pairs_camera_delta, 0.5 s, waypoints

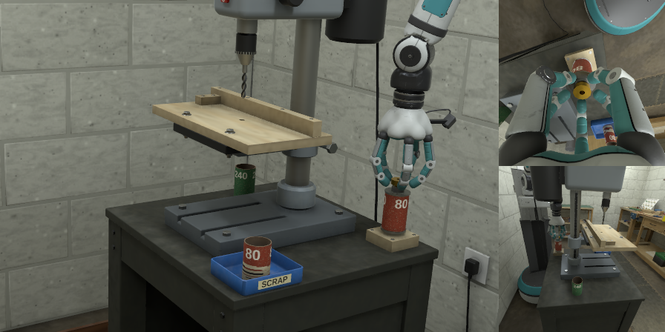R 300 26 1556, -6 96 28, -59 19 -79, 41, tips 0 -29 146, 27 -9 146, 17 23 146, -17 23 146, -28 -9 147. Camera 575, 5 -96 -28

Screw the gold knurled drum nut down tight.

position x=-1 y=+0 z=+0 rotation rx=+3.1 ry=-56.9 rz=-16.5 grip=-10 thumb thumb_x=+0 thumb_y=+7 thumb_z=+0 index index_x=-5 index_y=+1 index_z=+0 middle middle_x=-4 middle_y=-5 middle_z=+0 ring ring_x=+4 ring_y=-5 ring_z=+0 little little_x=+5 little_y=+2 little_z=+0
